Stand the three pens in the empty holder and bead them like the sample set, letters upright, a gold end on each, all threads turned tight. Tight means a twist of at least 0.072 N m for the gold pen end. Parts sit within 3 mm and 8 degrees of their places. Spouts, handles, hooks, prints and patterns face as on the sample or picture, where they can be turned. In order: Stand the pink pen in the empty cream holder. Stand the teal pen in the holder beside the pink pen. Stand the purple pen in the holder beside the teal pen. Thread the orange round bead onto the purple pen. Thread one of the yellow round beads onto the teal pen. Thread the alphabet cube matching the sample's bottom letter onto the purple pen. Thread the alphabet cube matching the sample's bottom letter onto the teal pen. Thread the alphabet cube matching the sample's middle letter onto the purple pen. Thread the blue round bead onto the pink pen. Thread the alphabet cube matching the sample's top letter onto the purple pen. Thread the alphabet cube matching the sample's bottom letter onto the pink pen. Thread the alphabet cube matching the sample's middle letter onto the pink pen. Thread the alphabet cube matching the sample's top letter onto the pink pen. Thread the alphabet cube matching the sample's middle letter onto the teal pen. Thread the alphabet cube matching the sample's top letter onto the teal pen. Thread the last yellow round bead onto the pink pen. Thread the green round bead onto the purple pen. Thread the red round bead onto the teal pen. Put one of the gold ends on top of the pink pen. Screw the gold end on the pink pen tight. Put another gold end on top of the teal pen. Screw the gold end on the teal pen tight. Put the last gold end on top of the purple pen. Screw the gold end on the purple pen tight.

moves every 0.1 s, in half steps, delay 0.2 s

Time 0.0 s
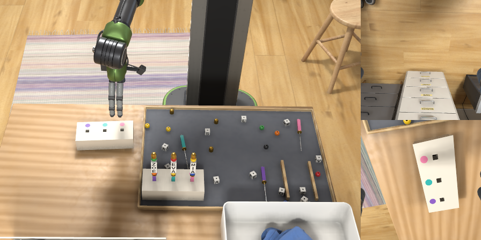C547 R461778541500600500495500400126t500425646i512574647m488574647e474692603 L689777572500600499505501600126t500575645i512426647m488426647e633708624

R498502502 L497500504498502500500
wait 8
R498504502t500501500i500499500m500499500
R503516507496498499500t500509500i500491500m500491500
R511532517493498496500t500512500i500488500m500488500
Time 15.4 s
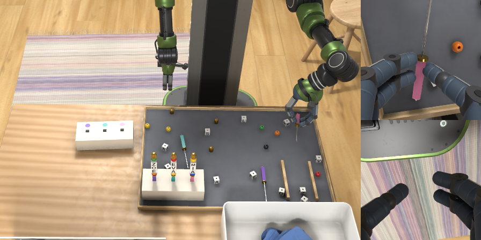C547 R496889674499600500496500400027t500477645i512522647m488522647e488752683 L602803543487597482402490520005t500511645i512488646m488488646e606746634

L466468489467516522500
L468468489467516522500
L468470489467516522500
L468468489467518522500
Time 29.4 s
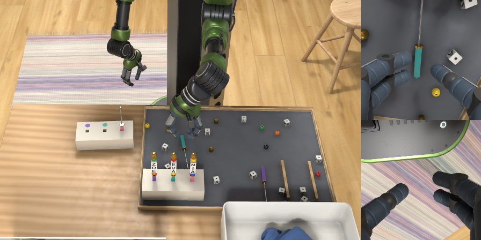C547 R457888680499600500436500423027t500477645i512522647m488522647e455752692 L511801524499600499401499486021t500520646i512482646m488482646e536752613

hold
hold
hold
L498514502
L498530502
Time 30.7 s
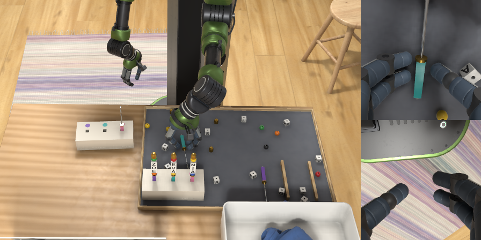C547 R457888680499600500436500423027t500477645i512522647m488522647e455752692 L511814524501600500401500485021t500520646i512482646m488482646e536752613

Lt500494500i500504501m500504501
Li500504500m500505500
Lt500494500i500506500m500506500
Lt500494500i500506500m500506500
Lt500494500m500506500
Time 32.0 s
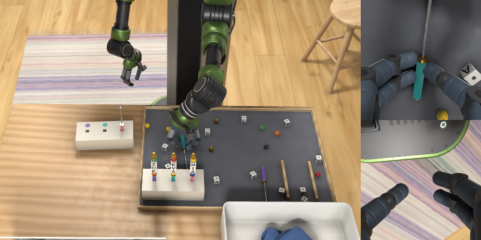C547 R457888680499600500436500423027t500477645i512522647m488522647e455752692 L511814524501600500401501485005t500511645i512488647m488489647e536752613

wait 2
L500484500
L500464498498504500500
L502440492493510496500
L503426486486518491500
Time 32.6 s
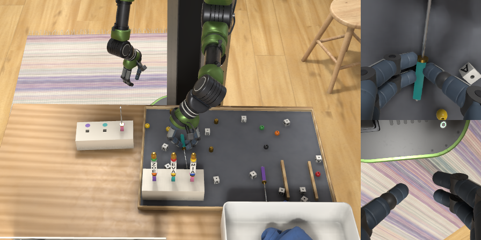C547 R457888680499600500436500423027t500477645i512522647m488522647e455752692 L511813524501600500401501486005t500511645i512488647m488489647e536752613

L504430482478526487500
L504446480475530483500
L503462478475532483500
L501472478475532483500
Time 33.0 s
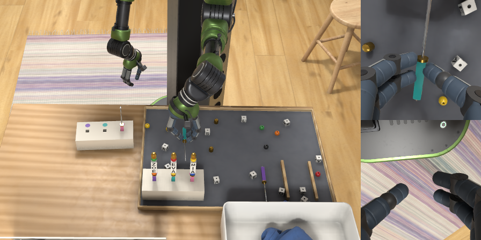C547 R457888680499600500436500423027t500477645i512522647m488522647e455752692 L511800521506599489400505497005t500511645i512488647m488489647e536752613

L499480477475532483500
L497484477477534483500
L494484478477534483500
L494484478477534483500
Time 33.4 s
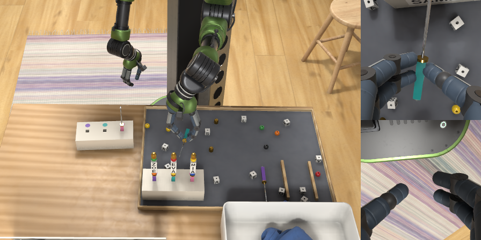C547 R457888680499600500436500423027t500477645i512522647m488522647e455752692 L511795517513595472403517516005t500511645i512488647m488489647e537752613

L492484480477534483500
L490482480477534483500
L488480479477534481500
L488480481477534481500
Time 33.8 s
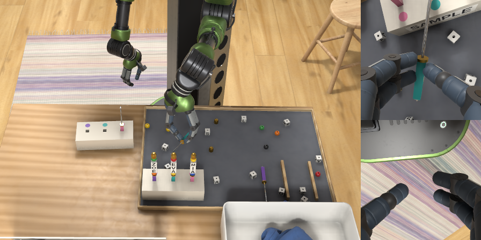C547 R457888680499600500436500423027t500477645i512522647m488522647e455752692 L510792512515588456411531533005t500511645i512488647m488489647e537752614

L485480483477534481500
L485478485479534483500
L482478486479536481500
L480476488479536481500
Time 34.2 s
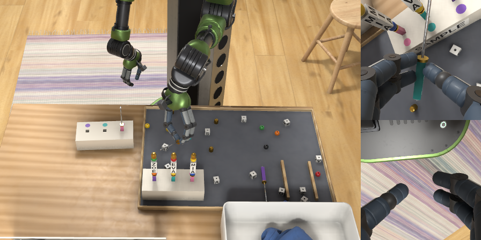C547 R457888680499600500436500423027t500477645i512522647m488522647e455752692 L508788508513579440424546545005t500511645i512488647m488489647e537752614

L480478490479536481500
L478476489481536482500
L477478491482536480500
L475476493482534480500t500489496i500512495
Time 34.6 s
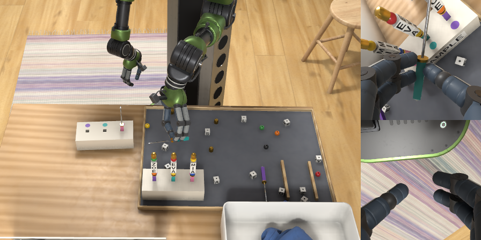C547 R457888680499600500436500423027t500477645i512522647m488522647e455752692 L504783505507570428441561554005t500511645i512488647m488489647e538752615

L475478495482534480500
L474476497482536480500
L473478501484536480500
L473478501484536480500
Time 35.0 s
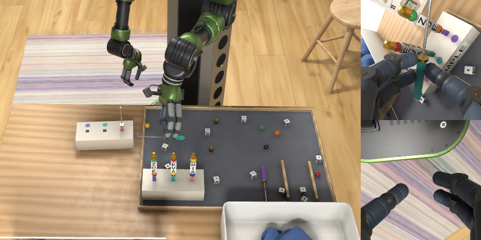C547 R457888680499600500436500423027t500477645i512522647m488522647e455752692 L499778503498560420462573557006t500511645i512488647m488489647e538752616

L473478503484536480500
L471478504484536478500
L472480506484536478500
L472482508484536478500
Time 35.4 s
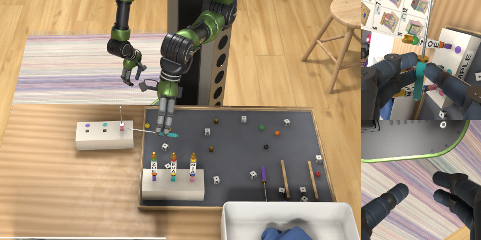C547 R457888680499600500436500423027t500477645i512522647m488522647e455752692 L493774503486553416485583554006t500511645i512488647m488489647e539752616

L472482508484536478500
L471482510485534476500
L471482512486534477500
L472484515486534477500
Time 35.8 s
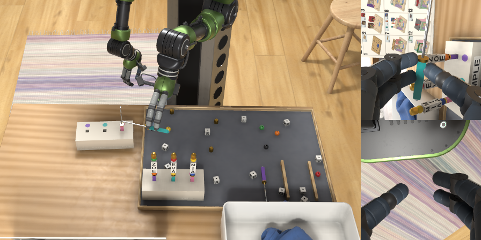C547 R457888680499600500436500423027t500477645i512522647m488522647e455752692 L488770505474547416509588547006t500511645i512488647m488489647e539752617

L472484515486536477500
L474486517486536477500
L476488517487534475500
L476488519487534475500
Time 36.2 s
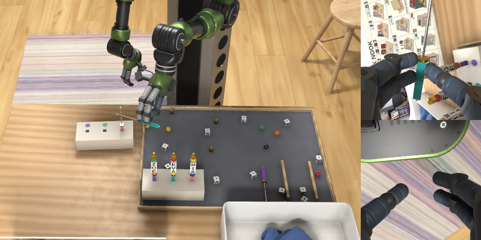C547 R457888680499600500436500423027t500477645i512522647m488522647e455752692 L482767507462545419531589534006t500511645i512488647m488489647e540752617

L477490522487534475500
L477490522487534475500
L479492522487534473500
L481492523489534473500
